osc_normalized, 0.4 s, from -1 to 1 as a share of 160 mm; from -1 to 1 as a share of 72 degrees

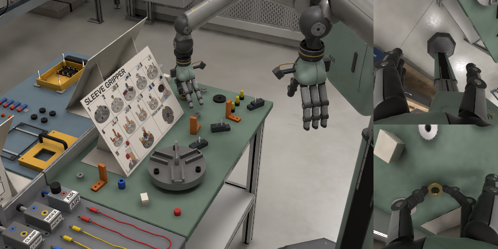R 459 -582 20, 0 1 -100, -28 96 1, 27, tips 0 -24 145, 23 97 134, 0 20 146, -23 97 134. L 311 128 400, 0 0 -100, 0 -100 0, 126, tips 0 76 145, 23 -74 147, 0 -74 147, -23 -74 147. Base. Camera 852 1096 1119, -19 -79 -59, -97 24 -1

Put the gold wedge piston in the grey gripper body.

[0.022, 0.083, 0.359, 0.002, 0.003, 0.010, 0.81, 0.000, 0.008, -0.001, 0.000, -0.035, 0.024, 0.000, -0.006, 0.000, 0.000, -0.035, 0.024, 0.000, 0.000, 0.000, 0.000, 0.000, 0.000, -1.00, 0.000, 0.000, 0.000, 0.000, 0.000, 0.000, 0.000, 0.000, 0.000, 0.000, 0.000, 0.000, 0.000, 0.000, 0.000]
